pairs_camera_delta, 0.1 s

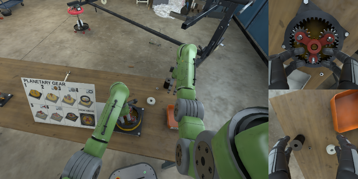R 266 -36 809, 0 61 80, -37 74 -56, 126, tips 19 -72 147, 18 73 147, -18 73 147, -18 -73 147. L -66 163 733, 0 61 79, 37 74 -56, 42, tips 19 29 130, 18 -29 130, -18 -29 130, -18 29 130. Base. Head -13 53. Camera 753, 0 -60 -80

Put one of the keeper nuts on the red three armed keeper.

R: position x=+0 y=+0 z=+0 grip=-17 thumb thumb_x=+0 thumb_y=+11 thumb_z=+0 index index_x=+0 index_y=-11 index_z=+0 middle middle_x=+0 middle_y=-11 middle_z=+0 ring ring_x=+0 ring_y=+12 ring_z=+0 | L: position x=-12 y=-10 z=-31 rotation rx=-0.1 ry=-2.5 rz=-3.2 grip=-9 thumb thumb_x=+0 thumb_y=-6 thumb_z=+0 index index_x=+0 index_y=+5 index_z=+0 middle middle_x=+0 middle_y=+5 middle_z=+0 ring ring_x=+0 ring_y=-5 ring_z=+0 | base forward=+0 left=+0 turn_left=+0.0
